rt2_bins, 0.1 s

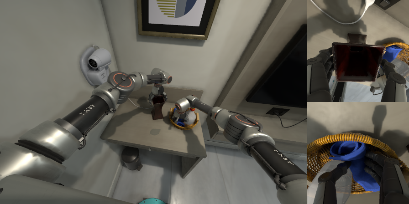R 701 -111 798, 23 -8 -97, 30 95 -1, 33, tips 0 -26 145, 23 26 146, 0 25 146, -23 24 146. L 752 85 945, 1 -3 -100, 35 -93 3, 113, tips 0 67 145, 23 -64 147, 0 -64 147, -23 -64 147. Camera 131 14 1507, 72 13 -68, 17 -98 0

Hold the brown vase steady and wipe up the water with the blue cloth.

0 128 128 128 128 128 128 206 128 129 128 128 128 128 128 127 128 128 127 128 128 128 128 128 128 128 39 128 128 128 128 128 128 128 128 128 128 128 128
